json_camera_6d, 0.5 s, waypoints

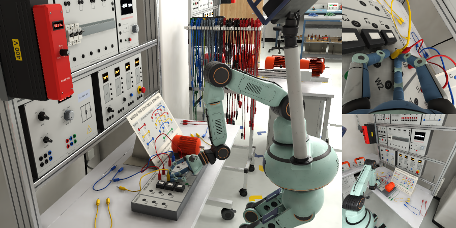R -1 274 1555, -90 44 -6, -30 -51 81, 14, tips 0 -31 145, 6 3 146, -7 1 148. Base. Camera 881, -3 -93 -36
{"arm": {"position": [-0.001, 0.274, 1.555], "rotation": [-0.327, -0.739, -0.589, -0.302, -0.508, 0.806], "gripper": 0.014, "thumb": [0.000, -0.031, 0.145], "index": [0.006, 0.003, 0.146], "middle": [-0.007, 0.001, 0.148]}, "base": [0.000, 0.000, 0.000]}

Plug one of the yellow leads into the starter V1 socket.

{"arm": {"position": [-0.007, 0.267, 1.551], "rotation": [-0.311, -0.745, -0.590, -0.308, -0.508, 0.805], "gripper": 0.025, "thumb": [0.000, -0.031, 0.145], "index": [0.014, 0.006, 0.148], "middle": [-0.013, 0.005, 0.153]}, "base": [0.000, 0.000, 0.000]}
